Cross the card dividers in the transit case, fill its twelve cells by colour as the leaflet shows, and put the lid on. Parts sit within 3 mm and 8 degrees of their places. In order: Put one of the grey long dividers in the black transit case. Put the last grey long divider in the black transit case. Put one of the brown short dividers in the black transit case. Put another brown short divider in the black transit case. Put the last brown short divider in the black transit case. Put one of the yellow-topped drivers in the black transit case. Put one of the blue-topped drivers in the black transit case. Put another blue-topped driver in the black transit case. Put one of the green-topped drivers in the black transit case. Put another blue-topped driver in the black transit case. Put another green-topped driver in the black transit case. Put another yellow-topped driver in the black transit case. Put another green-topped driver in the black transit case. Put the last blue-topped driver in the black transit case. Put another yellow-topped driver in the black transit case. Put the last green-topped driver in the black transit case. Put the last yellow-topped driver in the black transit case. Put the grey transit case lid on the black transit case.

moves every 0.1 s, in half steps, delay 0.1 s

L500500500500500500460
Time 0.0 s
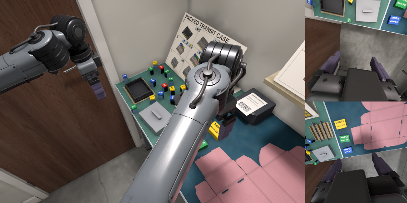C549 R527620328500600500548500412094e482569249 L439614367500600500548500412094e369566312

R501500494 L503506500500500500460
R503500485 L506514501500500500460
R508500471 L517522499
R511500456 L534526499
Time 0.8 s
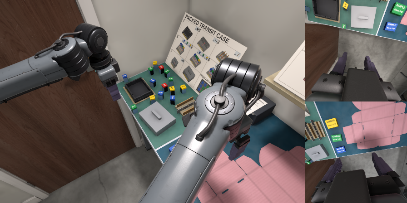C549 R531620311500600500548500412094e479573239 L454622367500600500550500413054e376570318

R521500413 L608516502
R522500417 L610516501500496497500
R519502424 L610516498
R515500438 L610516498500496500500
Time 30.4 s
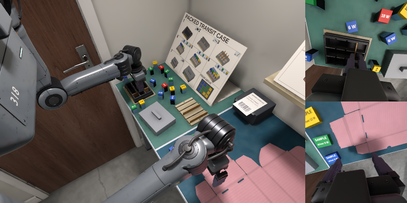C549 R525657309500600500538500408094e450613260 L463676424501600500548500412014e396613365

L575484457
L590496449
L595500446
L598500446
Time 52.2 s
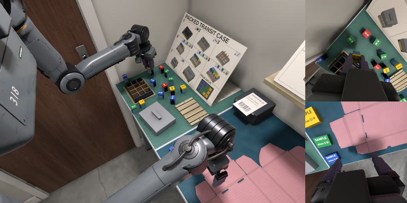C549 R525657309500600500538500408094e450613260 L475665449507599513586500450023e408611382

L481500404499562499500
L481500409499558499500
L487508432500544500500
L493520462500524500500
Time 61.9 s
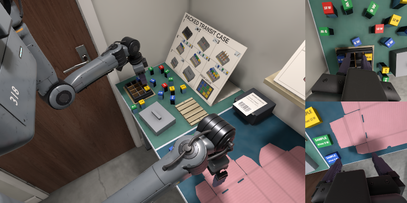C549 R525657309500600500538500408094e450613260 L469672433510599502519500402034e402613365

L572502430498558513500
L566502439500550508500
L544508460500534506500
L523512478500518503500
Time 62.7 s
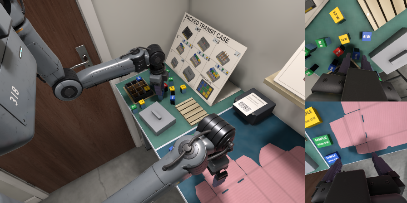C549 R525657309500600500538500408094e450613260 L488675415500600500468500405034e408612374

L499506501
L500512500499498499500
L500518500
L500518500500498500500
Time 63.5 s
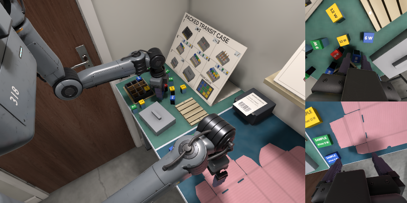C549 R525657309500600500538500408094e450613260 L488679415500600500469500405034e408612375

hold
hold
hold
L500496500
L500482500
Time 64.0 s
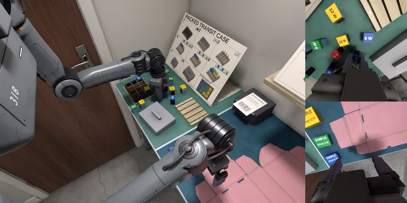C549 R525657309500600500538500408094e450613260 L488679415500600500469500405023e408612375

L499466501
L497446503500502500500
L491434508500508500500
L471450528500526500500
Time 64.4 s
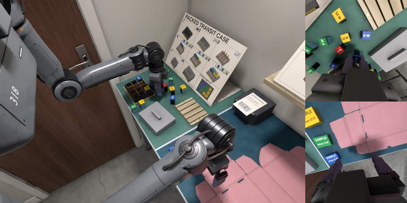C549 R525657309500600500538500408094e450613260 L488670416501600500468500405023e408612373

L449476547500544503500
L430492563500556503500
L423498570500564500500
L424500568500564500500
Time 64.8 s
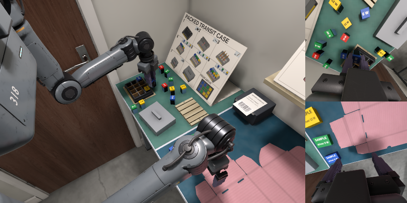C549 R525657309500600500538500408094e450613260 L476665427500600500437500423023e407612370

L434502561500558500500
L456512543500540500500
L477522522500520500500
L491524508
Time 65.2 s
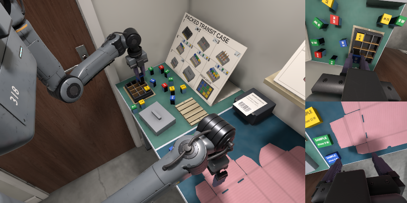C549 R525657309500600500538500408094e450613260 L463666438500600499413500450023e409612370

L497520503
L500512500
hold
hold
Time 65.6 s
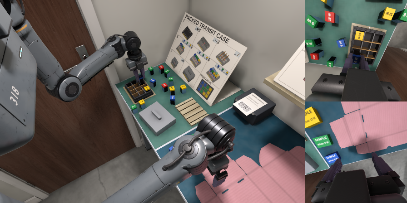C549 R525657309500600500538500408094e450613260 L463670439500600499413500452023e406612372

hold
L501506499
L501514499501500501500
L501524499
L500530500
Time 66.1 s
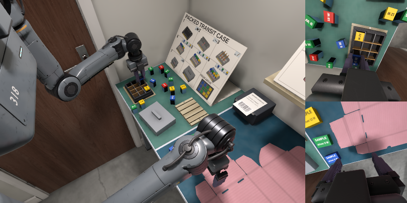C549 R525657309500600500538500408094e450613260 L463672439500600500413500452023e405613373

L500526500
L500520500
L500512500
L500506500500500500511
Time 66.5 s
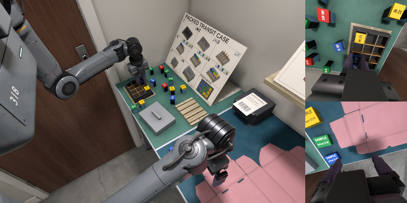C549 R525657309500600500538500408094e450613260 L463678439499600500413499452023e403612376

hold
hold
hold
hold
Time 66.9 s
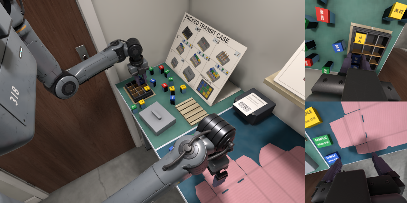C549 R525657309500600500538500408094e450613260 L463678439499600500413499452034e402612376

hold
L500498500
L501484501
L507470501501496499500
L527474499500482500500
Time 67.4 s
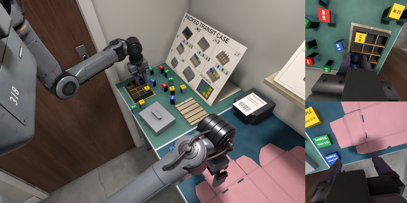C549 R525657309500600500538500408094e450613260 L463676439500600500413500451034e403612376

L550484499500464500500
L572492502500448500500
L588498501500436500500
L595500503500432500500
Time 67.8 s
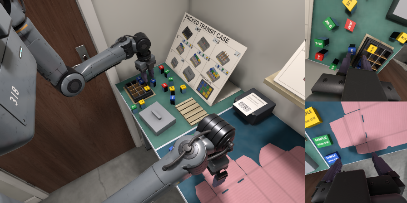C549 R525657309500600500538500408094e450613260 L476673439500600500432500426034e408612378

L593500501500432500500
L591500501500434500500
L582500501501440499500
L558504502501458499500
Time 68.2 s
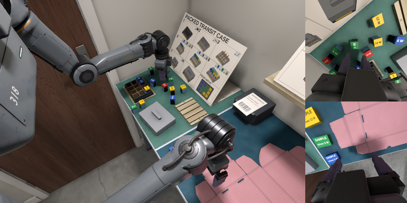C549 R525657309500600500538500408094e450613259 L496673439500600500477500403034e421608387

L531510500500476500500
L511508500500490500500
L503502500
hold
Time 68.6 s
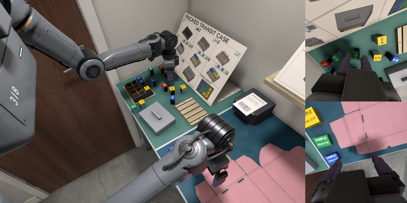C549 R525657309500600500538500408094e450613260 L502674440500600500494500400034e428605390

hold
L500508500500498500500
L500514500500496500500
L500518500
L500518500
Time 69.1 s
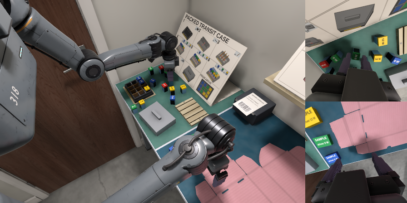C549 R525657309500600500538500408094e450613260 L502676439500600500495500400034e429605390

L500514500
L500510500500500500483
hold
hold
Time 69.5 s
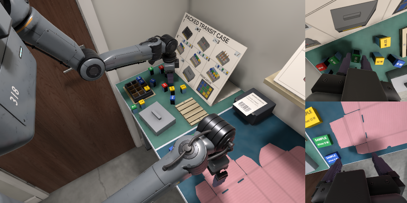C549 R525657309500600500538500408094e450613260 L502679439500600500495500400034e429605390

hold
hold
hold
L500498500
L500484500
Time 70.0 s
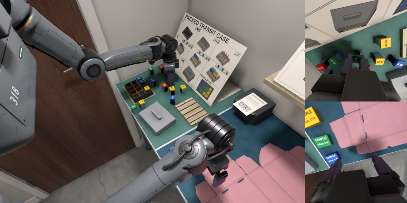C549 R525657309500600500538500408094e450613260 L502679440500600500495500400023e429605390

L500466500
L497446500500502500500
L490434498500508500500
L468450493500526500500
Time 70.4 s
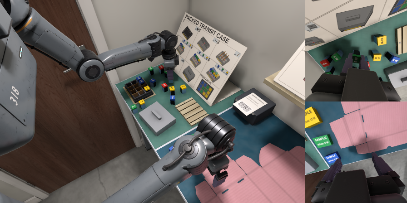C549 R525657309500600500538500408094e450613260 L502672440500600500495500400023e428606389

L445474489500544500500
L428494484499558501500
L421500482499564501500
L420500483500566500500
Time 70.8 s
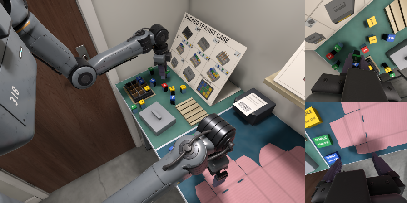C549 R525657309500600500538500408094e450613260 L491665437500600500465500406023e419609383

L420500483500566500500
L422502484499564501500
L429504485499558501500
L453512490500540500500
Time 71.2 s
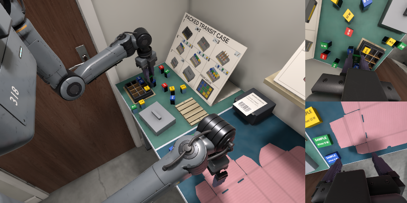C549 R525657309500600500538500408094e450613260 L474665433500600500424500435023e409612372

L476522495500520500500
L490524498500508500500
L497520500
L500512500
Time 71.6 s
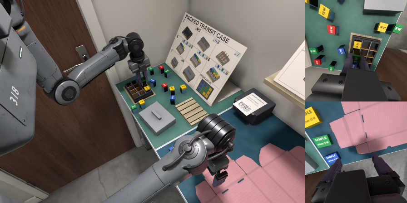C549 R525657309500600500538500408094e450613260 L466669432501600500412500452023e404613369

hold
hold
L500506500
L500514500
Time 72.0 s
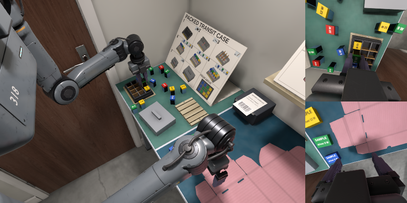C549 R525657309500600500538500408094e450613260 L467670432501600500412500452023e404613370

L500524500
L500530500
L500526500501500501500
L500520500
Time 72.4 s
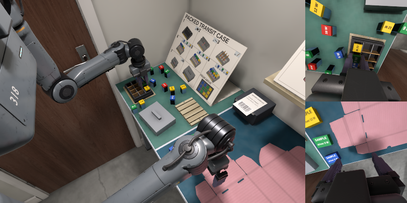C549 R525657309500600500538500408094e450613260 L466676432500600500412500452023e402613372

L501512501500500500500
L500506500499500499511
hold
L500500500500500500500
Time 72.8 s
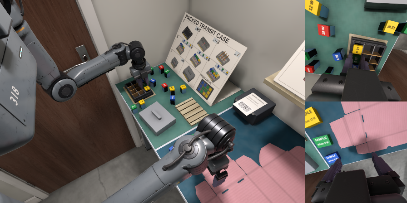C549 R525657309500600500538500408094e450613260 L466678432500600500412500452023e401613374

hold
hold
hold
L501498499
L501486499
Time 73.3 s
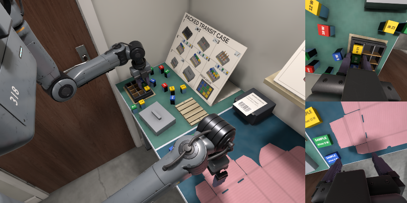C549 R525657309500600500538500408094e450613260 L466678432500600500412500452034e401613374

L506474497500496500500
L521474485500484500500
L541482471500472500500
L566492453500456500500
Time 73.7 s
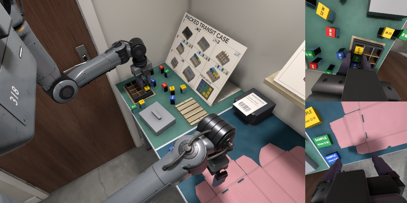C549 R525657309500600500538500408094e450613260 L470673430500600500417500445034e403613372

L583498442500442500500
L590500435500436500500
L591500436500436500500
L586500439500438500500
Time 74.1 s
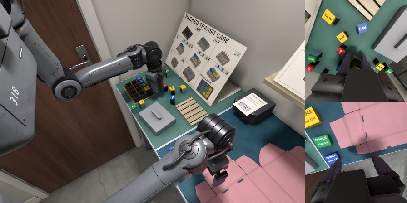C549 R525657309500600500538500408094e450613260 L488673417500600500448500414034e408612374

L576500446500446500500
L551504461500462500500
L527508479500480500500
L510508493
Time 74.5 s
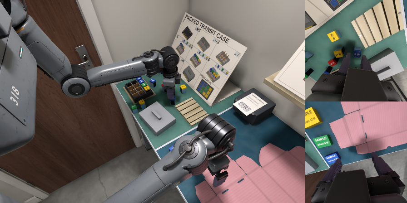C549 R526657309500600500538500408094e450613260 L503674406499600500482500402034e418611376

L501504499499498499500
hold
hold
L500506500
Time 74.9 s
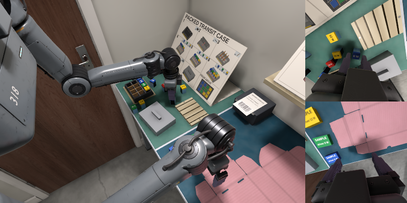C549 R525657309500600500538500408094e450613260 L503674406500600500483500401034e418611376

L500514500500498500500
L500518500
L500518500
L500514500
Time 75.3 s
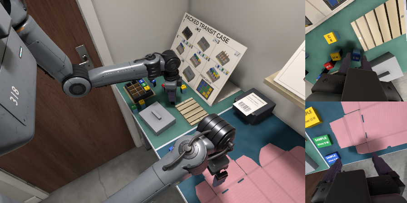C549 R525657309500600500538500408094e450613260 L503677406500600500484500401034e418610376

L500510500500500500483
hold
hold
L500500500
